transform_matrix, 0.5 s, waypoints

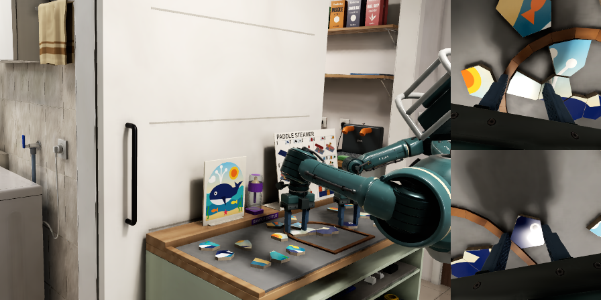R 446 -239 29, 0 0 -100, -46 -89 0, 51. L 522 -21 32, 0 1 -100, -32 -95 0, 57. Base. Camera -336 1215 520, 69 -71 -15, -71 -70 4
right matrix: 0.886 -0.463 0.000 0.446 -0.463 -0.886 -0.002 -0.239 0.001 0.002 -1.000 0.029; gripper: 0.051
left matrix: 0.946 -0.324 -0.003 0.522 -0.324 -0.946 0.006 -0.021 -0.005 -0.004 -1.000 0.032; gripper: 0.057
base: 0.000 0.000 0.000

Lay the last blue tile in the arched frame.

right matrix: 0.972 -0.237 0.001 0.446 -0.237 -0.972 0.000 -0.225 0.001 0.000 -1.000 0.059; gripper: 0.047
left matrix: 0.945 -0.328 0.006 0.530 -0.328 -0.945 0.007 0.028 0.003 -0.009 -1.000 0.062; gripper: 0.074
base: 0.001 0.000 -0.001
